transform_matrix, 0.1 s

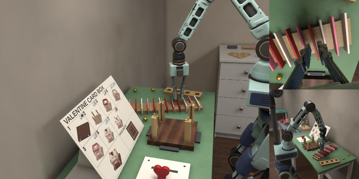R 437 26 900, -1 0 -100, -91 -42 1, 21. Base. Camera 125 1183 1464, 41 -82 -40, -90 -42 -6
matrix: 0.421 -0.907 -0.005 0.437 -0.907 -0.421 -0.004 0.026 0.002 0.006 -1.000 0.900; gripper: 0.021
base: 0.000 0.000 0.000

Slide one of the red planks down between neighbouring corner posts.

matrix: 0.422 -0.907 -0.004 0.437 -0.907 -0.422 -0.005 0.026 0.002 0.006 -1.000 0.894
